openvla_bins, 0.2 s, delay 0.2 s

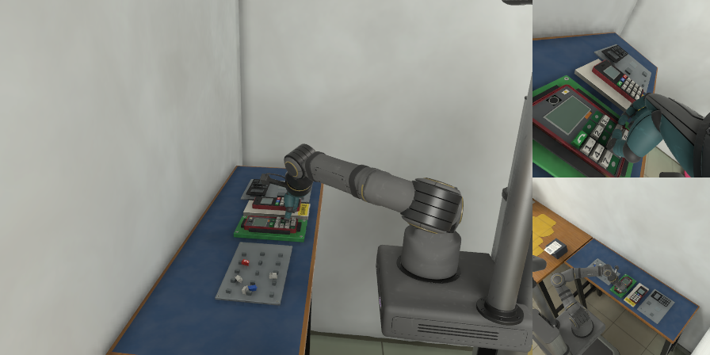R 56 110 1184, -17 94 29, 20 -26 95, 4, tips 14 26 90, 15 48 92, 6 36 58. Base. Camera 538, 0 -94 -35

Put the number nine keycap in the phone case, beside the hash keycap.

128 128 128 128 128 128 26 128 126 128 128 130 128 128 128 128 128 128 128
